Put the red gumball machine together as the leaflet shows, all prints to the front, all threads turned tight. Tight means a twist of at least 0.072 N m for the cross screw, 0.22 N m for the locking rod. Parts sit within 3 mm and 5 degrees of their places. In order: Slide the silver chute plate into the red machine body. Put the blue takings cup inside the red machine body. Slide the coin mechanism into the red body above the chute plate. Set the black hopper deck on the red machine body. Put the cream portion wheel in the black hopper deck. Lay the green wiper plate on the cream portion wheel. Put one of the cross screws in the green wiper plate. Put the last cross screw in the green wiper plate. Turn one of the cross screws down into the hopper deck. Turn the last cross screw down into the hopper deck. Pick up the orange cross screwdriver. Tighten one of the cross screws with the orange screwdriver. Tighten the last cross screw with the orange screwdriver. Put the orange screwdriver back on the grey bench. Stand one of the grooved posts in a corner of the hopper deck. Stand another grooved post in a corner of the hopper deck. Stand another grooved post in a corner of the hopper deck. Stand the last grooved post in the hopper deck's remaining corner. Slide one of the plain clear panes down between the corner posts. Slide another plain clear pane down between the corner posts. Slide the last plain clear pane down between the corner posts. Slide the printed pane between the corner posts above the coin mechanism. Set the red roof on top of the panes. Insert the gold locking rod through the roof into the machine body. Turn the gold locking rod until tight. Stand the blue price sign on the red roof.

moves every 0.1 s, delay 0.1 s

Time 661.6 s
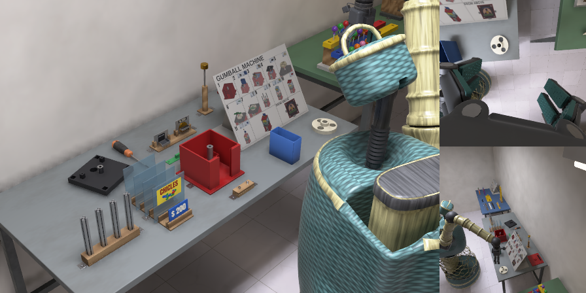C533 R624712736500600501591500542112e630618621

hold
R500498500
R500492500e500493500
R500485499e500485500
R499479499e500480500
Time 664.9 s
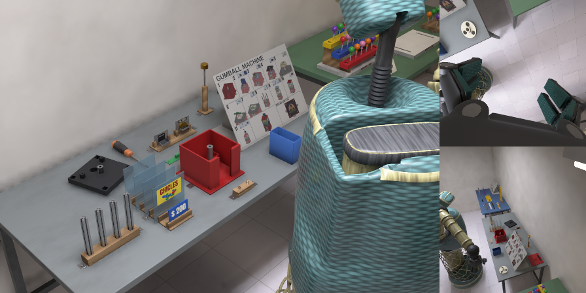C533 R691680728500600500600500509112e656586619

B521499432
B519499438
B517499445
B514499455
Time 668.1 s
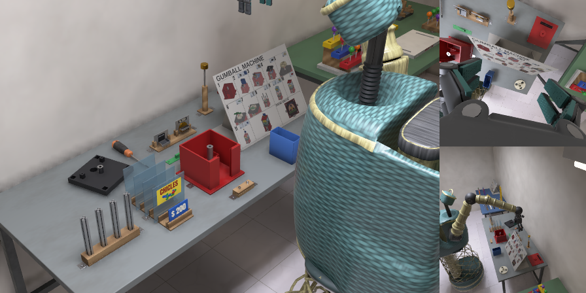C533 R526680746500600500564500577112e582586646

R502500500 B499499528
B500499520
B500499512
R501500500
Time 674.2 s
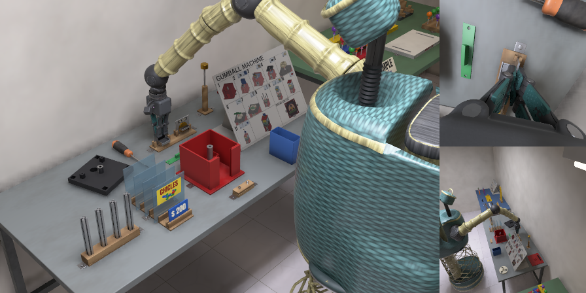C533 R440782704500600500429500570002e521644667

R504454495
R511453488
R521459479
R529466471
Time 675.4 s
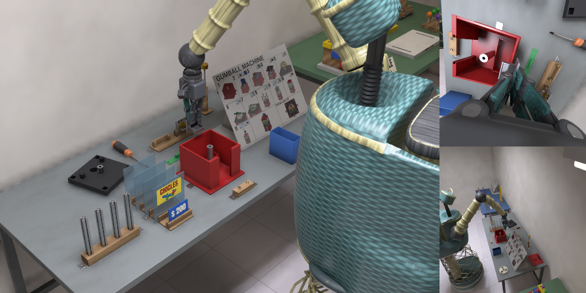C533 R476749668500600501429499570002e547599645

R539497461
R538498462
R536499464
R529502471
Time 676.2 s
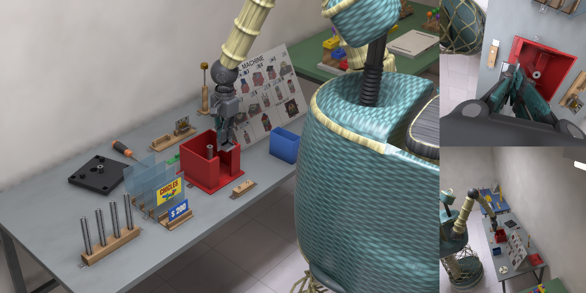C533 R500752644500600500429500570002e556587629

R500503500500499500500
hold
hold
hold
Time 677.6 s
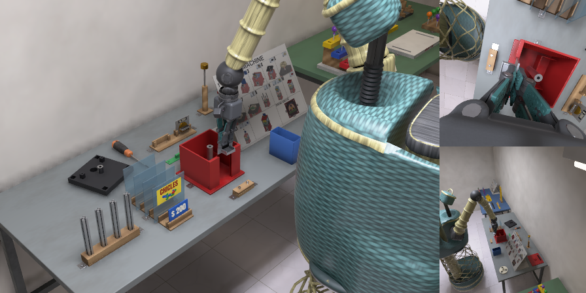C533 R501754644494600494429500570002e559590640

R501502501
R502501500
R500501500
hold
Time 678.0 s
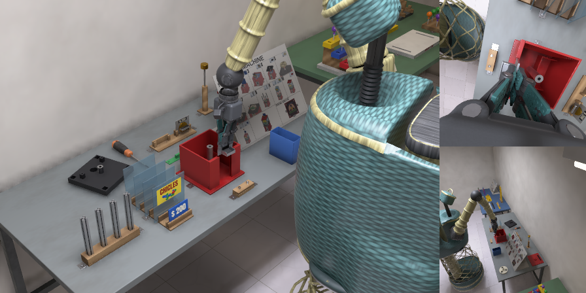C533 R501755644494600494429500570002e559590640

R501501502
R503501502
R501501500502500498500
R500503498504500496500
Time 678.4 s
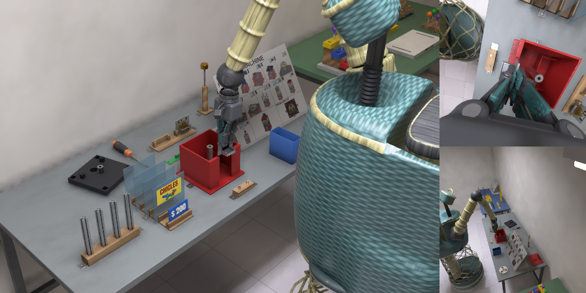C533 R501755644494600494428500570002e559590641

R499505498505500495500
R498505498504500496500
R499503498502500497500
R500501499501500499500
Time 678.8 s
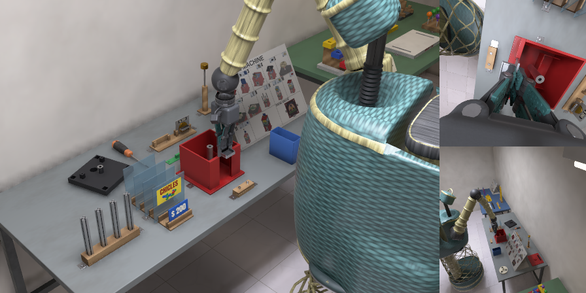C533 R500757644500600500429500570002e551591632

hold
hold
R501509500
R501519500
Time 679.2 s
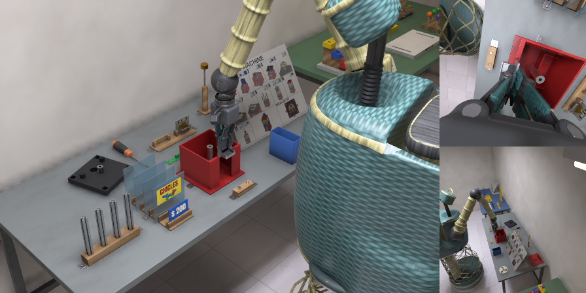C533 R501758643500600500429500570002e550591631

R500527500
R500531500
R500533500
R500533499
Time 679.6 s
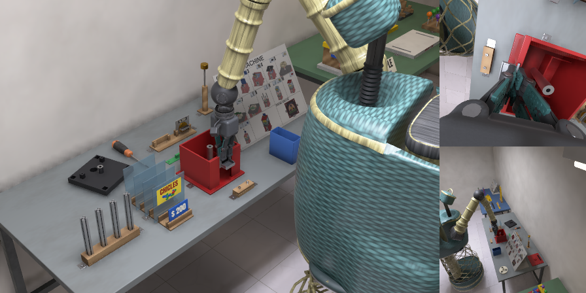C533 R500770644500600500429500570002e541598634

R501530500
R501526500
R501519500
R501512500
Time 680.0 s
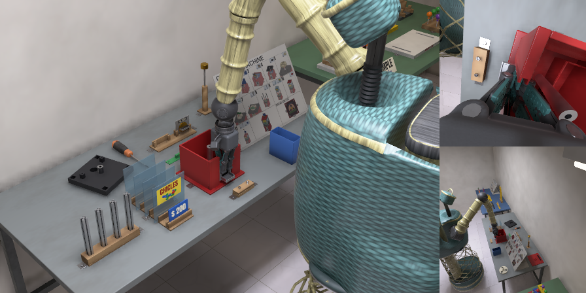C533 R500783643500600500429500570002e530608636

R501505500
hold
hold
R501500500500500500516
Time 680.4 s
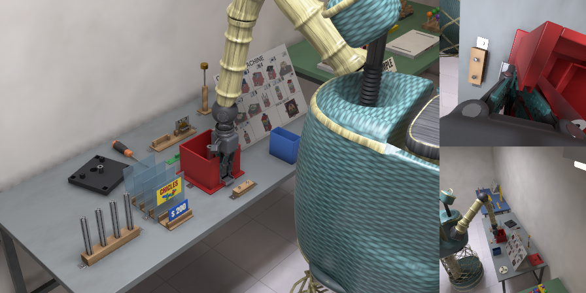C533 R501785643500600500429500570002e527610636

R500498500
R500488500
R500477499
R500464499
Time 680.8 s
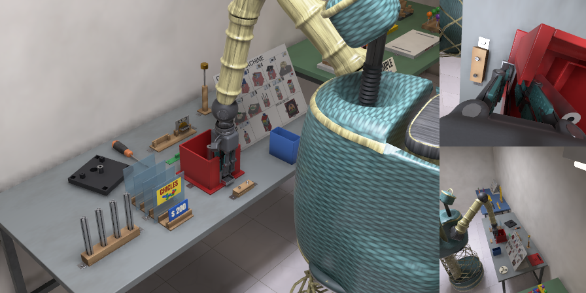C533 R501782644500600500429500570022e529609636

R500456500
R500457500e535470490
R501463501500500499540
R503474502500502498540
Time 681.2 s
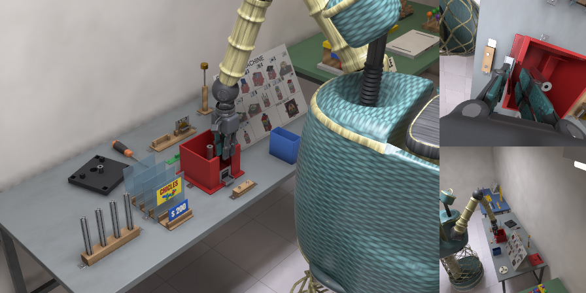C533 R501764644499600500429499570023e543596632

R506484505501505498540
R512489512504512495519
R520491517506520492500
R528491523507526489500
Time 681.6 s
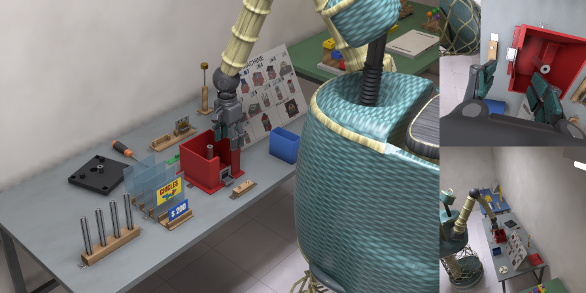C533 R505757648505600504439500579070e549590626

R535492529508530486500
R537495531506533484500
R537497531504533483500
R537499532502533482500e471521502
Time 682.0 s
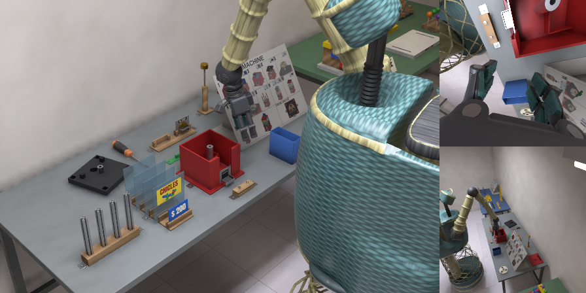C533 R520754660528596505481501598070e542591615

R538500531500533482500e472524514
R538500530498533482500e478525529
R538500530496533482500e484526541
R537500530494531483500
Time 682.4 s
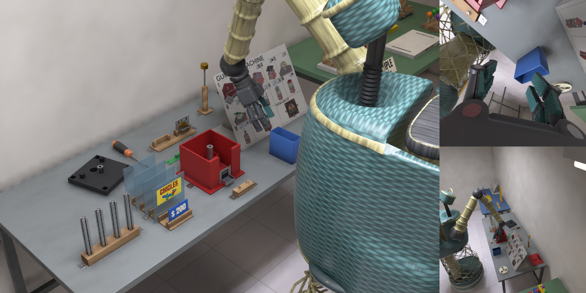C533 R537753673549585482532501595070e533600623

R533500527493529485500
R525502520494523489500
R517504513496516493500
R509507507498508496500
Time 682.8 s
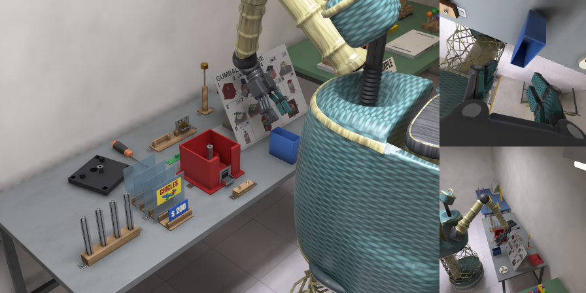C533 R550754684552573454566501575070e532610643

R504509503
R502506501
R501502500500500500500
hold
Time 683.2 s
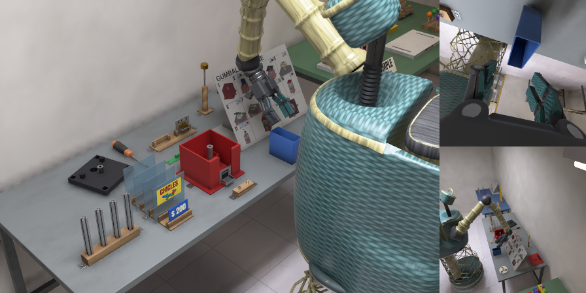C533 R551756685551571451569500572070e531614649

hold
hold
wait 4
R504504492500500500460
R509509484500500500460
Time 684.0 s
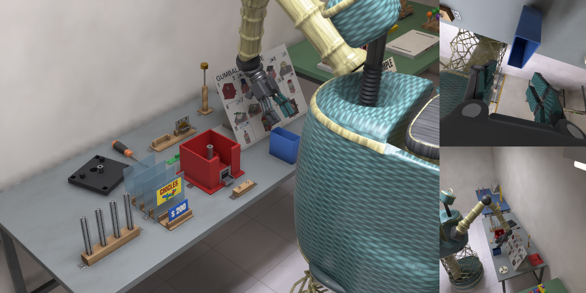C533 R552756685551571451569500572070e531614649

R514513478500500500460
R516516474500500500474
R514517476e493505498
R511517481500499500500e492507499
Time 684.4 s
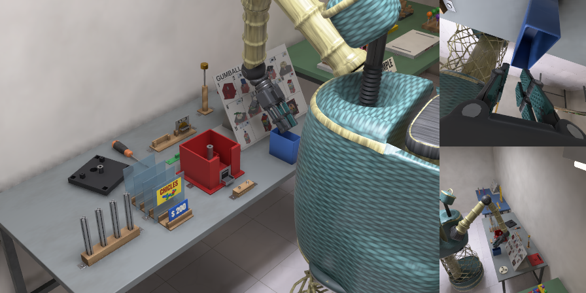C533 R557762676551571451569500572021e531615649

R506515489
R502512496
R501507500
R500502500
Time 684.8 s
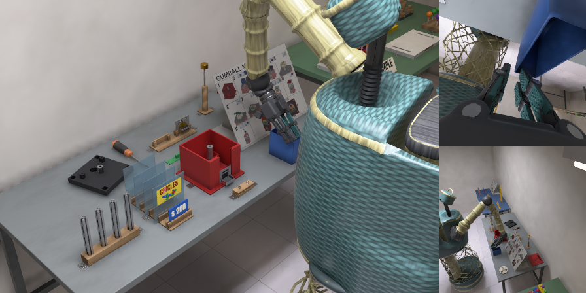C533 R560769671552570451568500573021e528618650

hold
R500499500500500500480
hold
R500500500
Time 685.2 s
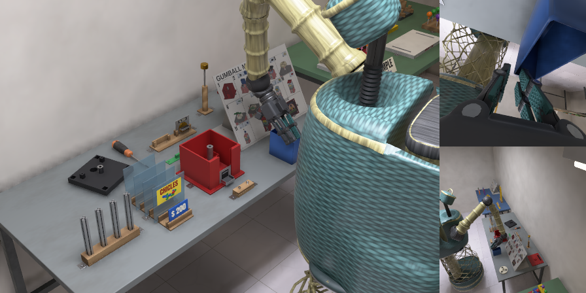C533 R560769671552570451569500573019e528619650

hold
hold
hold
R499490500
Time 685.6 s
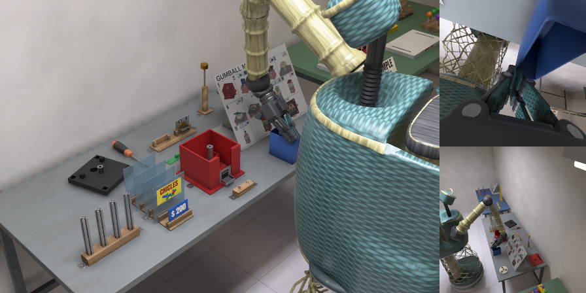C533 R560769671552570451569500573002e528619650

R498478499501499500500
R494468497501493500500
R489463496500485500500
R484458496500480500500
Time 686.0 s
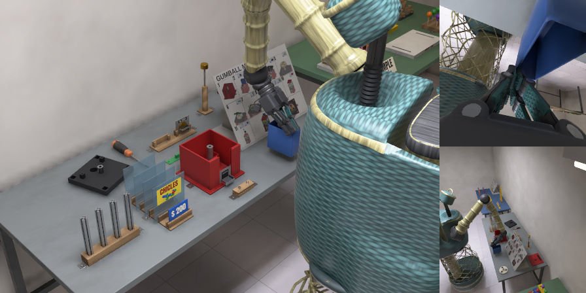C533 R558759670555571456563500578002e530612644

R481456496499477500500
R479457495499476499500e515472457
R477461494500476499500e520473465
R471470494500476500500e521478476
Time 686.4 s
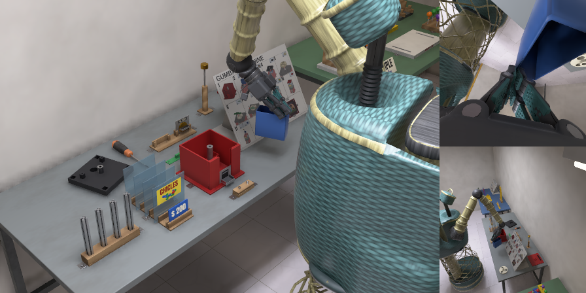C533 R550740668567571478532500595002e533600622

R465480492500476500500e519483489
R459489490500476499500e510492493
R454496489499476500500e503498496
R452499488499476500500e498501498
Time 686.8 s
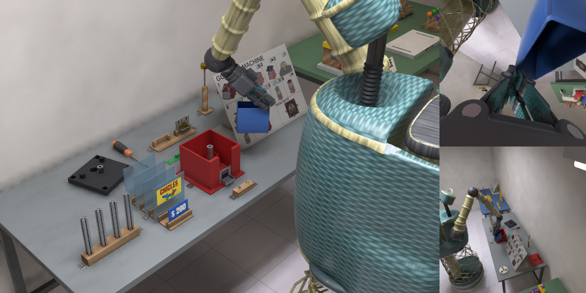C533 R533732664571570504495500600002e540592614

R452500488500477500500e497502502
R452500488500477501500e496503502
R451501488499476501500e495504505
R452501488500476501500e494505506
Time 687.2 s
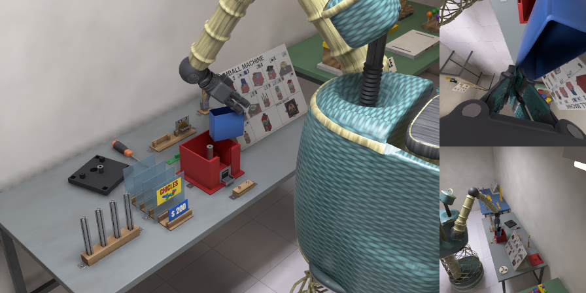C533 R512732659565570529459500591002e539593614

R454501489500477501500e491506497
R461501490499481500500e492506497
R470501492500485500500e496506511
R483505496500491501500e498505513
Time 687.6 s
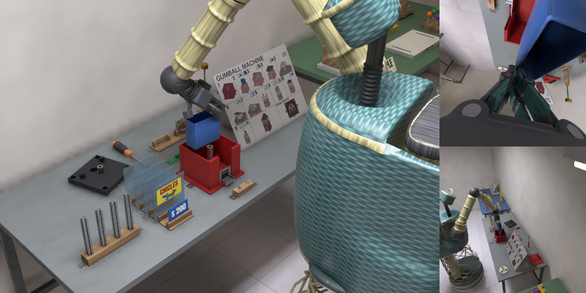C533 R493732654553570548433501574002e535596614

R493507500e497504506
R498505500500499500500e497503502
R500501499500499500500e499501501
hold
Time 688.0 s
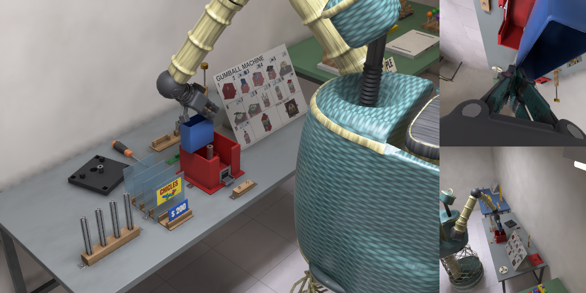C533 R489734654550570551429500570002e534598617

R501500500
hold
hold
hold
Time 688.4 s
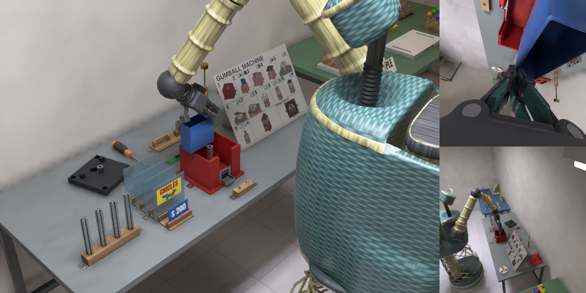C533 R489734654549571551428500570002e534598617

hold
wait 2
R502500509
R504502519
R505503526
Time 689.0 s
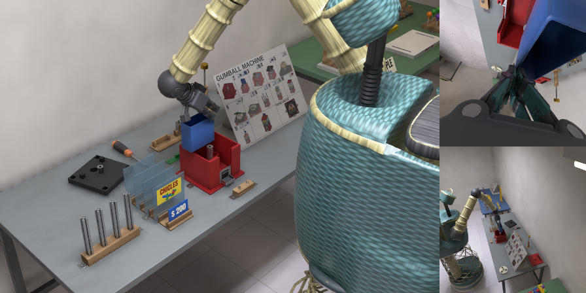C533 R490735658550571551428500570002e534598620

R505504527
R504507519
R502513510
R501520504
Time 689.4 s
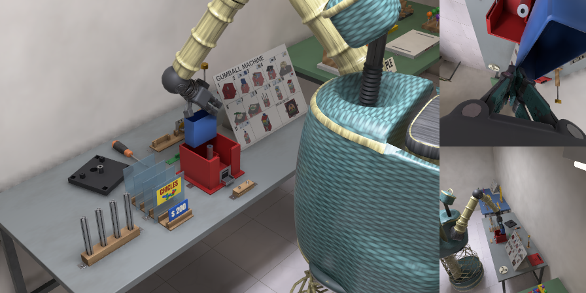C533 R492737666550571550429500570002e534599624

R500527501
R499531500e481519506
R499532500e481520507
R500525500e485516504
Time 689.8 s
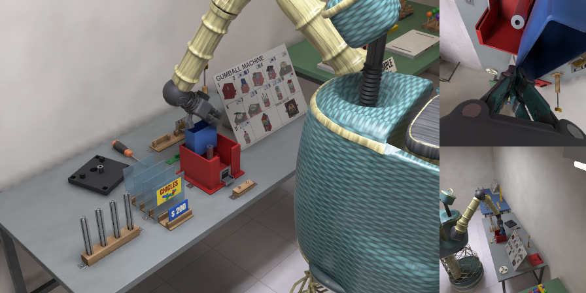C533 R492750667550570551429500570002e527606625

R500516500e491510502
R500507500
R500504500
R500503500
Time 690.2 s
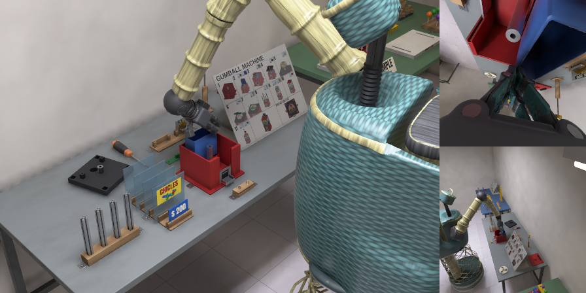C533 R492756667550570551428500570002e522611627

R500503499
R500503499
R500503500
R500502500
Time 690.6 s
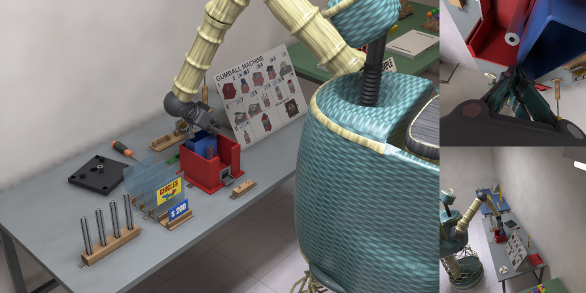C533 R492758667550570551428500570002e521612627

hold
hold
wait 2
R500507500
R500514500
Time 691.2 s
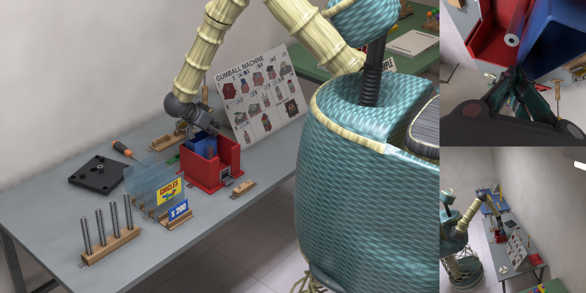C533 R492759667550571551428500570002e521613627

R500517500
R500517499
R500512499
R500508500
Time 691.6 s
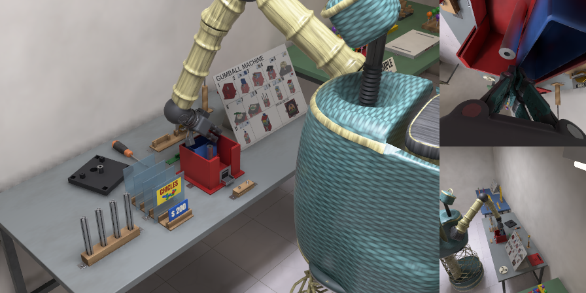C533 R492765667550570551429500570002e517617627

R500504500
hold
hold
R500500500500500500510
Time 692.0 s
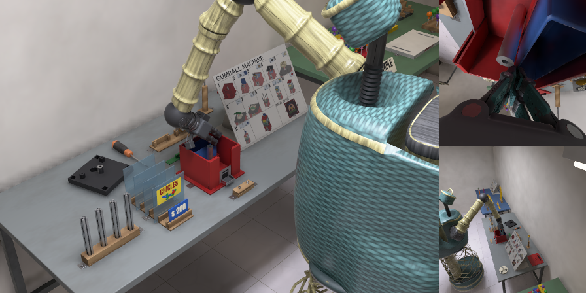C533 R492767667550570551428500570002e515619627

R501498500
R501489500
R500477500e514485502
R500465499
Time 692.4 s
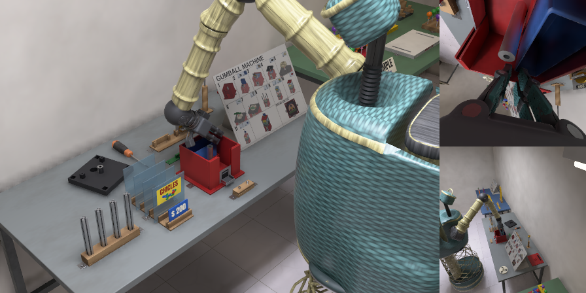C533 R492764667550570551428500570016e517617627

R500457500
R499455501
R498458503500501500540e525477500
R497469507499501500540
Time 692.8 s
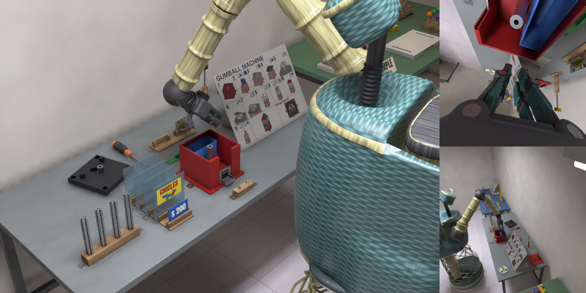C533 R492746667549571551428499570016e527606625

R495481510498500501540
R492489514496500503533
R489492519494500506500
R484495529491500509500
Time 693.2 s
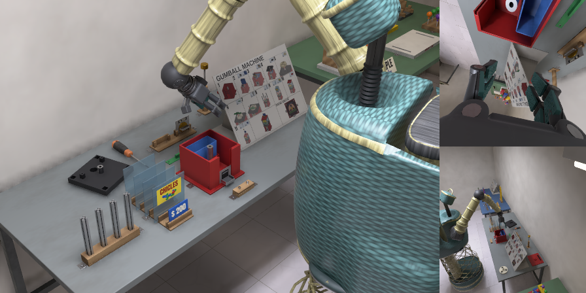C533 R488737674545576546429500570070e537600632

R479498539488500512500
R476501543487500513500e528511558
R476502544488500513500e527516558
R475501544488499513500
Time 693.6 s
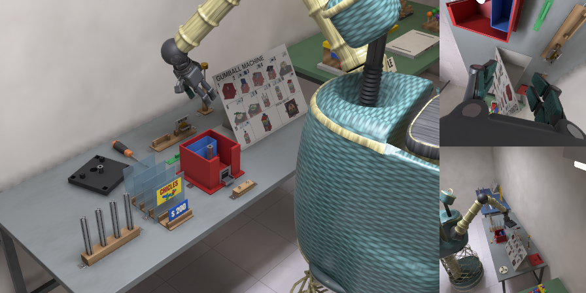C533 R479737689533589532429500570070e546603650

R475501544487499513500
R475501544487500513500
R476502543488500513500
R478504537489500512500
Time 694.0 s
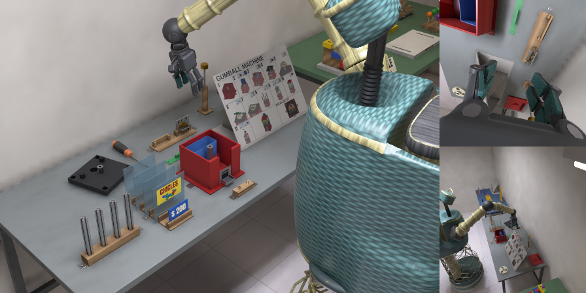C533 R468737709515598514429501570070e556613673

R482506530490500511500e517532537
R487508520493500508500
R493511512496500505500
R494518507498499503500
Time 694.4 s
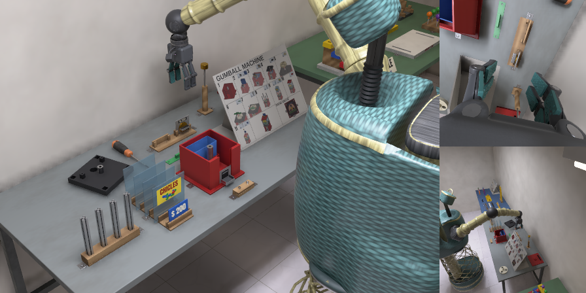C533 R462740721502600501429501570070e563626688

R495526506
R497538504
R499546502
R500546500
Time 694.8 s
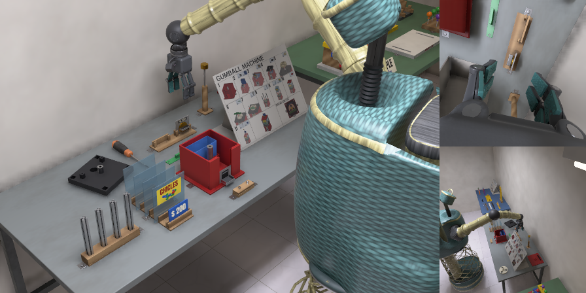C533 R460754723500600500428501569070e560634692

R500540499e490520506
R501529499e493515505
R501518499e496509503
R500508499e498504501
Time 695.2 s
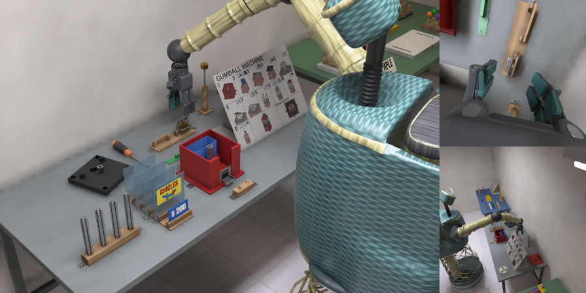C533 R460769724500600500428500569070e555642694

Re500501500
hold
hold
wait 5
R500507499500501500460
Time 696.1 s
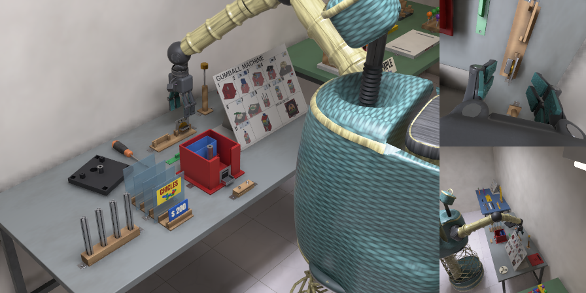C533 R460771723500600500428500569070e554643694

R499514499500501500460
R498518499500501500460
R499519500501500500480
R500515500501500500500
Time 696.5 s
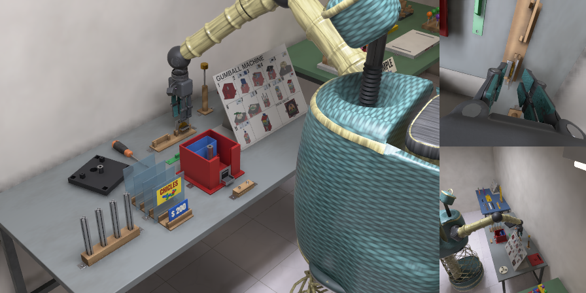C533 R460776723500600500429500570027e552646695

R500509499
R499504499
hold
hold
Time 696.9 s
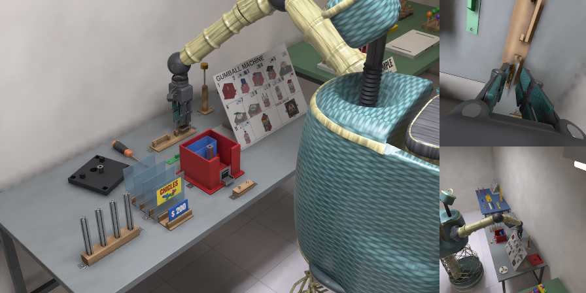C533 R460781723500600500429500570024e550649695

R500499500500500500476
hold
hold
hold
